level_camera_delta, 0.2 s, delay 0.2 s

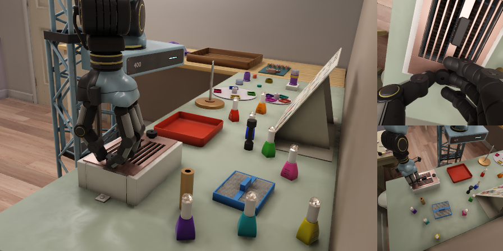R -144 313 629, 1 100 -1, 99 -1 -16, 22, tips 0 -19 175, 30 14 176, 0 25 179, -30 13 177. Camera 407, 2 36 93, 100 -6 0

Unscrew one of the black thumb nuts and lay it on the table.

R500499497500405500485t500505499i500501501m500491498r500501500
